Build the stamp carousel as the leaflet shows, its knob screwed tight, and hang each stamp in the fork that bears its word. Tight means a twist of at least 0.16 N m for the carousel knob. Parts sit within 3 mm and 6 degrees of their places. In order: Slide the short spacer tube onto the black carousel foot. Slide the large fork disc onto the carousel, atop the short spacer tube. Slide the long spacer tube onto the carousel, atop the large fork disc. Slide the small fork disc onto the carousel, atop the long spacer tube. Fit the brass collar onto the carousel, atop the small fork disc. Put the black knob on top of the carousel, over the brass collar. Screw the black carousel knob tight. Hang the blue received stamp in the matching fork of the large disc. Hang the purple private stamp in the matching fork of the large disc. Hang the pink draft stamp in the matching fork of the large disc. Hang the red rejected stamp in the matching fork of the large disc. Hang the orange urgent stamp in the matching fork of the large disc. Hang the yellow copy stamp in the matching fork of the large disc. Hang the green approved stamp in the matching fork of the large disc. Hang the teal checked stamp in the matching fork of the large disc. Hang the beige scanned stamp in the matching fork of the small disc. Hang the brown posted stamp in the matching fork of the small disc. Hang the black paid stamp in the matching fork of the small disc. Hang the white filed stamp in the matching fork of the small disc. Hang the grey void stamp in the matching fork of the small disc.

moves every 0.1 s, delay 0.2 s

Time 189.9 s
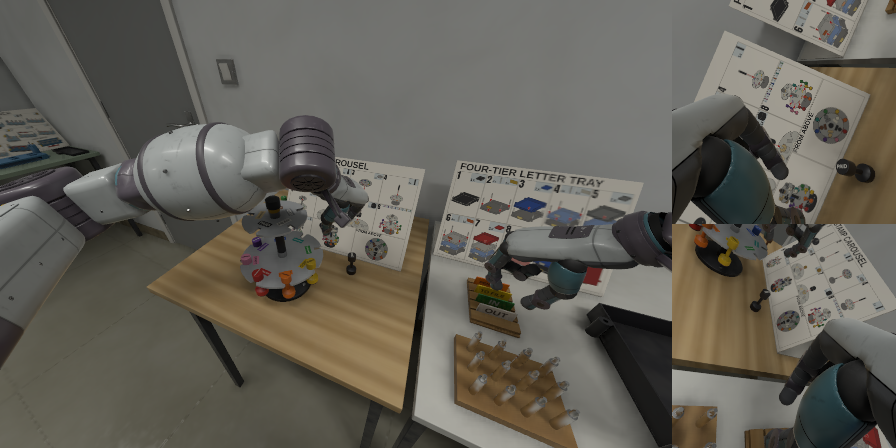C534 R581580319509599507439500579016t521533653i523583654m509555593e662537205 L504575368474591532424501435020t522470653i523415655m508446593e383547335 E522535

L505473546504509501500e505491503
L497473546503509499500e498492499
L488474546502509498500e490493495
L481474546502509498500
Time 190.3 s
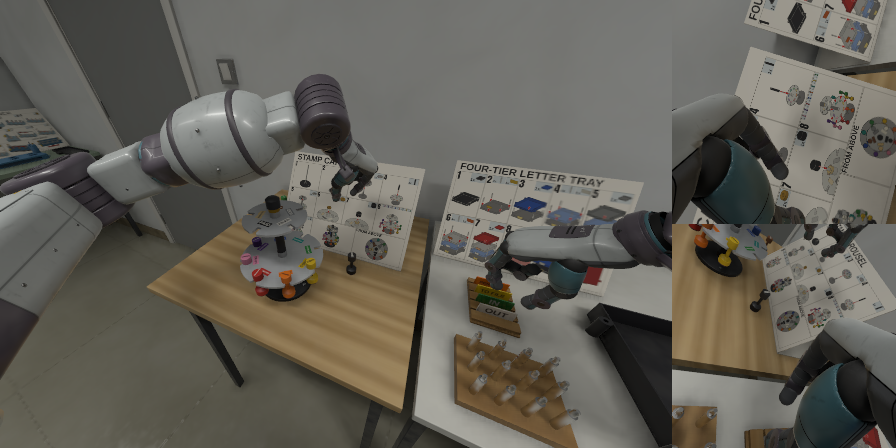C534 R581580319509599507439500579016t521533653i523583654m509555593e662536205 L509563388475589538416500445020t522470653i523415655m508446593e390542340 E522535

L475476545502509497500
L472478544502508497500
L469481542502508497500
L467484542501508497500e487497492
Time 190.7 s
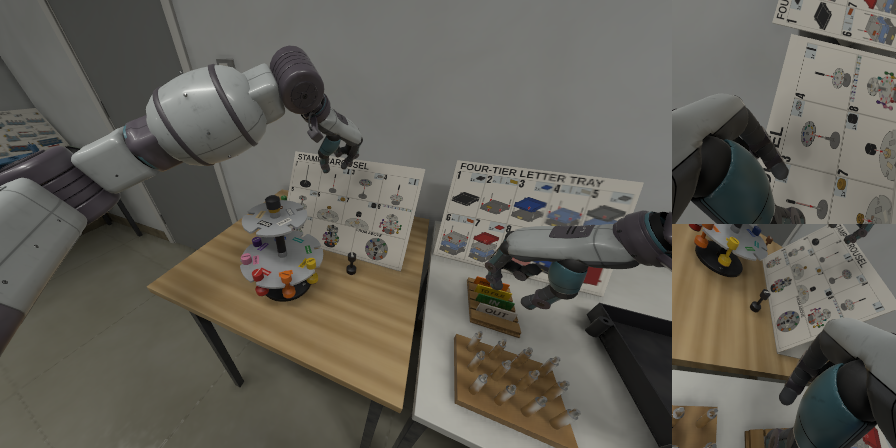C534 R581580319509599507439500579016t521533653i523583654m509555593e662537205 L501552408483589543410503457020t522470653i523415655m508446593e386539337 E522535

L464487542501509497500e489498493
L463490541501509497500e492500495
L462495541501508498500e495501497
L462499540501508498500
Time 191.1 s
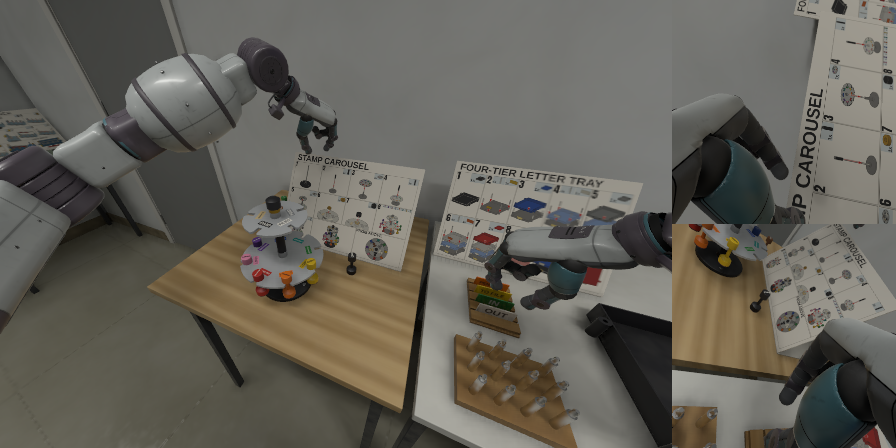C534 R581580319509599507439500579016t521533653i523583654m509555593e662537206 L487545426492589545405507469020t522470653i523415655m508446593e381539335 E522535

L462503539502509499500
L461509539502509499500
L462515537503509500500
L463522534503509501500e506506503
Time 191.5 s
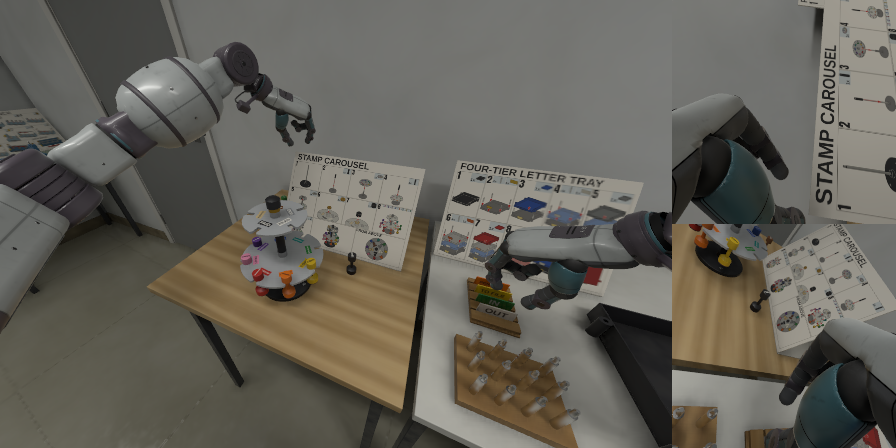C534 R581580319509599507439500579016t521533653i523583654m509555593e662537205 L470546444501588547402510483020t522470653i523415655m508446593e380540334 E522535

L465529530504510501500e506506504
L468536524505511502500
L474545515507511503500
L481549506508510504500
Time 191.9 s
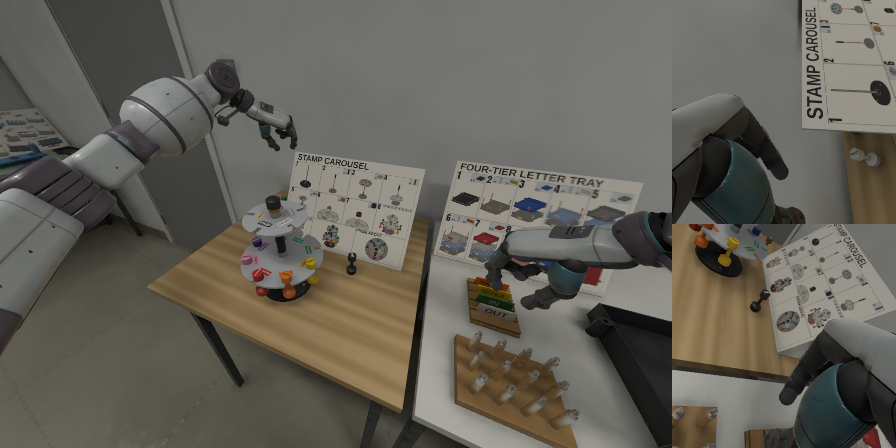C534 R581580319509599507439500579016t521533653i523583654m509555593e662537206 L455557458508586550401510498020t522470653i523415655m508446593e383543336 E522535

L488552496508510504500
L494549488507509503500e481520484
L500541485506507503500
L502530486505505502500
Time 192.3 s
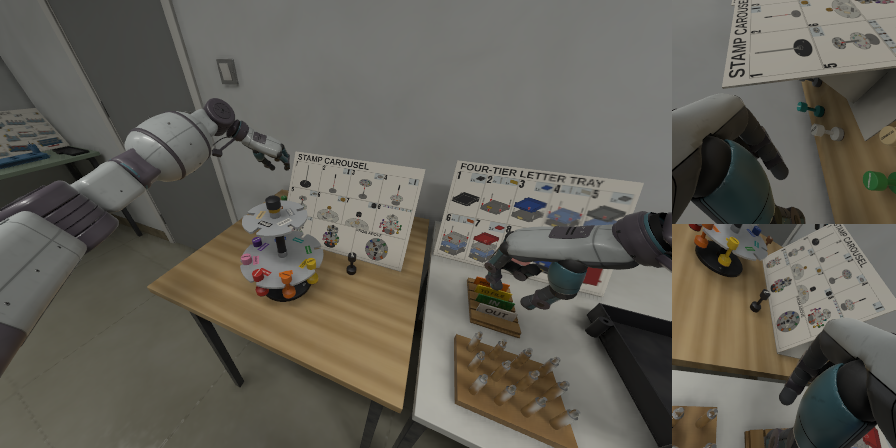C534 R581580319509599507439500579016t521533653i523583654m509555593e662537205 L448578460513581558401505515020t522470653i523415655m508446593e381553333 E522535

L503521489503504501500
L502514493502503501500
hold
L501502499
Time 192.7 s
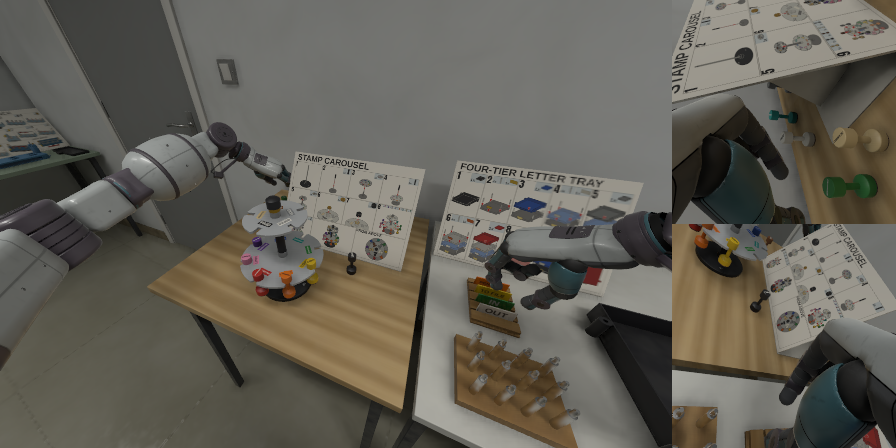C534 R581580319509599507439500579016t521533653i523583654m509555593e662537205 L448590455515577562403501522020t522470653i523415655m508446593e374558328 E522535

hold
hold
L500505499
L500512499
L500519499
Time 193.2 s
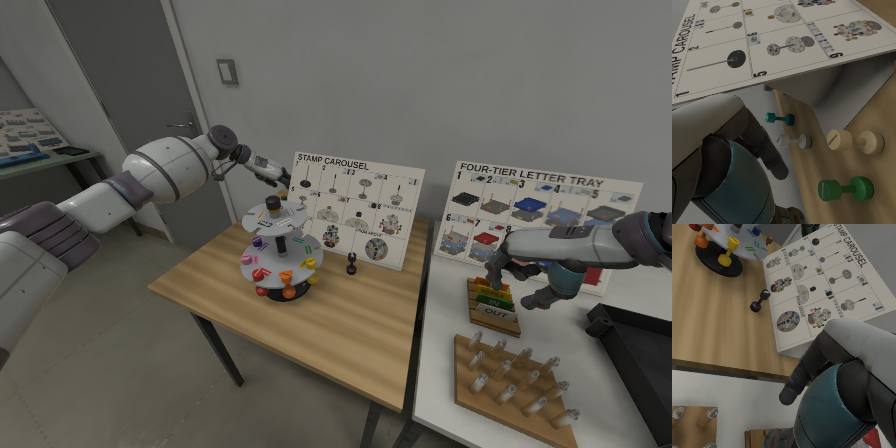C534 R581580319509599507439500579016t521533653i523583654m509555593e662537205 L449591454515577562403500523020t522470653i523415655m508446593e374559327 E522535

L500522500
L500522501
L500520502t500498500i500502500e502504501
L501514502t499494500i500505500
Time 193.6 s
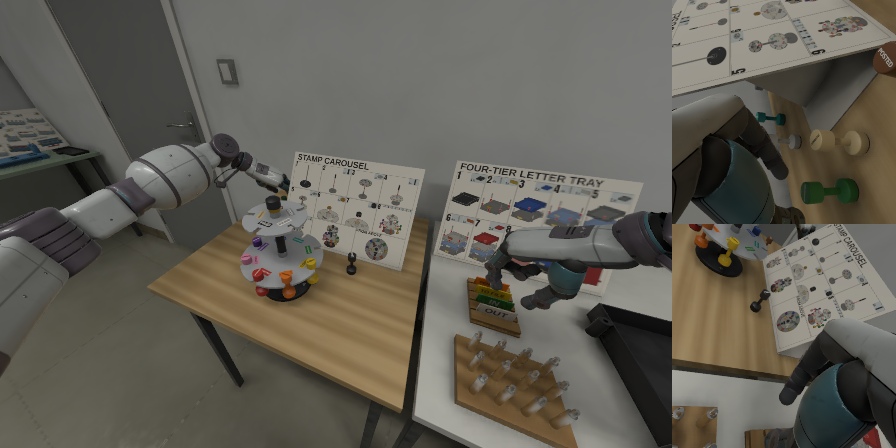C534 R581580319509599507439500579016t521533653i523583654m509555593e662537205 L449598454515577562403500523020t522470653i523415655m508446593e373562326 E522535

L501506502t500491500i501508500
L500503501t500495500i501505500
Lt500495500i500505500
Lt500496499i500504499
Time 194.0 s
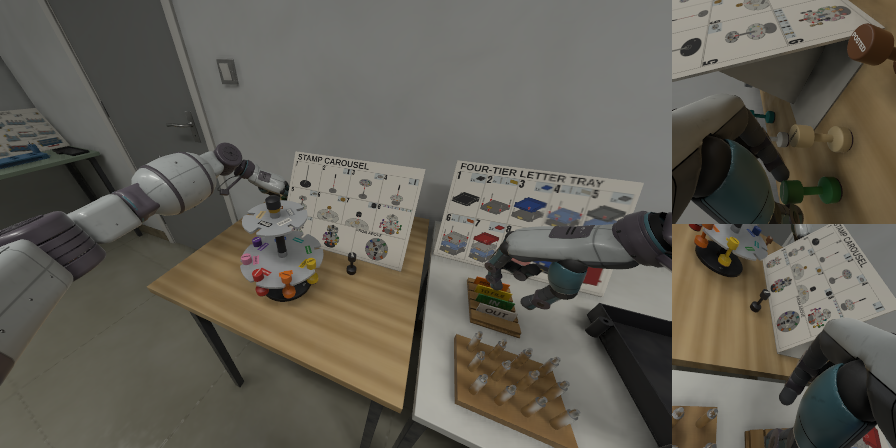C534 R581580319509599507439500579016t521533653i523583654m509555593e662537205 L449604454515577562403500523012t521465654i523419655m508446593e374564326 E522535

Lt501486496i502514496m501500497
Lt502477492i504523492m501501496
Lt502475491i504525490m500500496
L500499500t503475491i505527490m500500496
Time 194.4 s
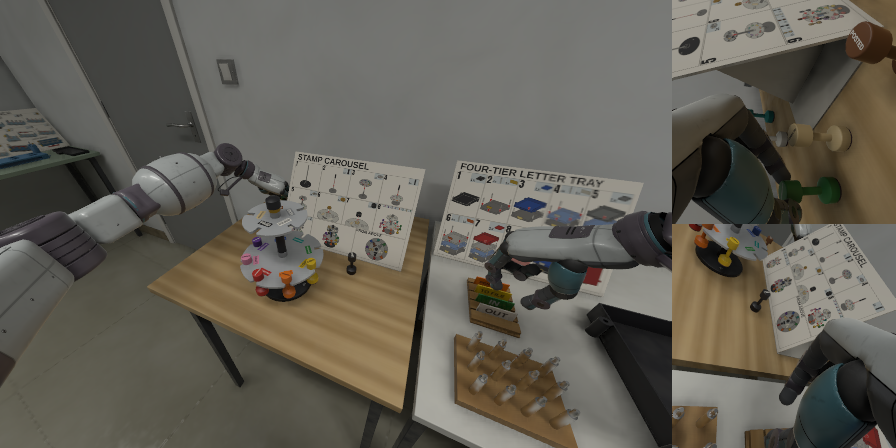C534 R581580319509599507439500579016t521533653i523583654m509555593e662537206 L449605455515577562403500523007t521461653i524422655m508446592e374564327 E522535

L499495499m500500496
L498488498m500500496
L493478495500499500500m500500496
L489470491500498500500
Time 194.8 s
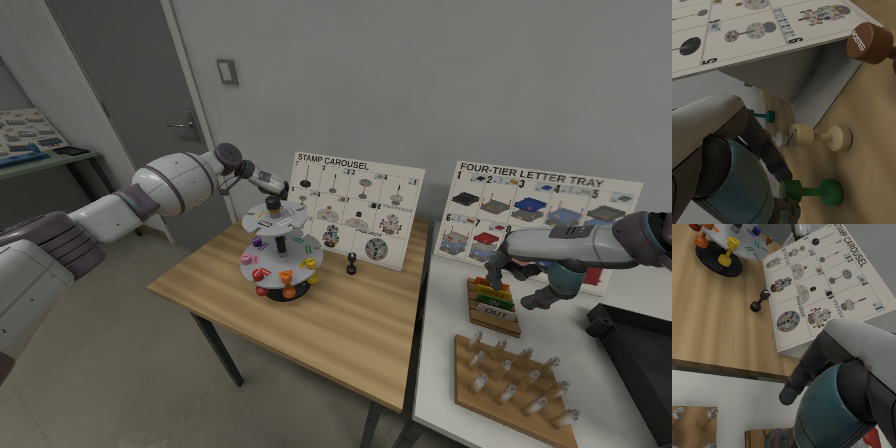C534 R581580319509599507439500579016t521533653i523583654m509555593e662537205 L449604454515577562403500523005t521460653i527423655m509446586e374563326 E522535

L486463485500497500500t505477492i500525490m500500496
L484460478500496500500
L488460471500495500500t506478493i502523492m500499497e470478477
L496463466500494500500e471477476
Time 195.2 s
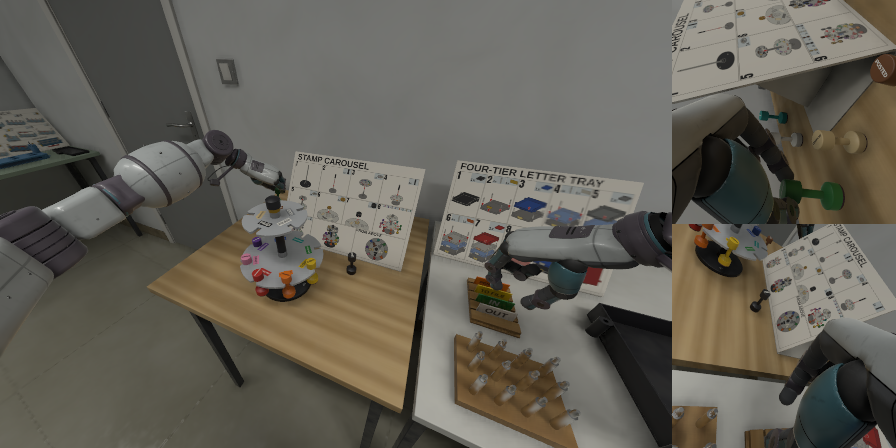C534 R581580319509599507439500579016t521533653i523583654m509555593e662537205 L445592451513577563402500520005t520460653i526423655m509446582e368559323 E522535

L506469461499493500500
L515474459499492499500t504478493i502522492m500499499
L523479459500492499500t504479493
L528482460500492500500t504480494i502521493
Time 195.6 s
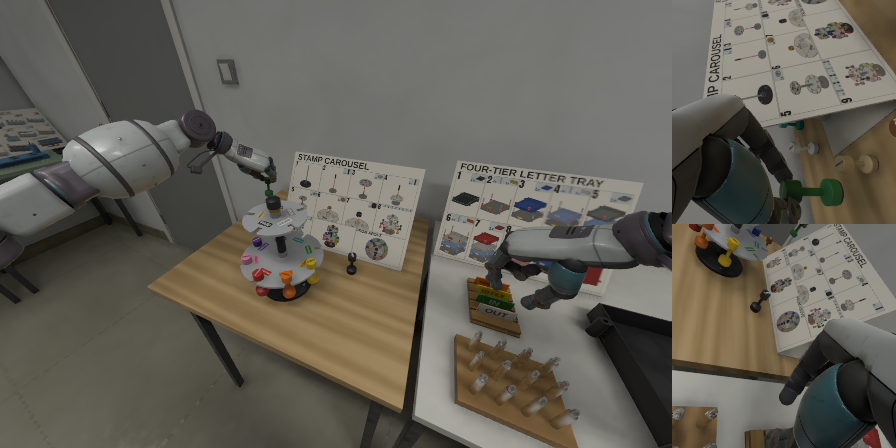C534 R581580319509599507439500579016t521533653i523583654m509555593e662537206 L442575436506576564401500510006t522460653i526423655m509445579e356550313 E522535

L531485461499493500500
L534485463499495500500
L537485465499496499500i503520493
L538486467500496499500t503481494i503519493e506497508
